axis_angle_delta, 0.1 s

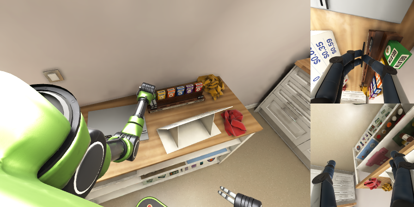R 361 -235 126, 32 16 -93, -1 99 17, 126, tips 0 -75 146, 12 74 147, -12 74 147. L 637 404 136, 15 -17 -97, 68 74 -2, 0, tips 0 9 144, 12 -7 146, -12 -7 146. Base. Head 32 52. Camera 84 51 976, 53 32 -79, 53 -85 1

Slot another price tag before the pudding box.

right position: 0.5 -0.5 -0.3; rotation: 0.58 0.81 -0.02 0.4
left position: 0.5 -0.6 -0.1; rotation: 0.59 0.80 -0.08 0.4; thumb: 0.0 -1.1 -0.5; index: 0.0 0.8 -0.4; middle: 0.0 0.9 -0.4
base: 3.3 -2.9 0.0
head: -0.1 0.0
